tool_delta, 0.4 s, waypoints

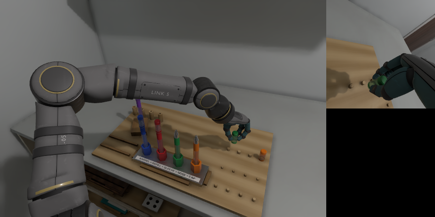R 177 461 457, 1 100 0, 98 -1 18, 10, tips 13 28 104, 20 49 105, 5 50 104. Base. Camera 1354, -5 59 81, 100 9 0

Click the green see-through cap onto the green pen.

R500371408498500512490t502514495i498492497m499494497 B500500500
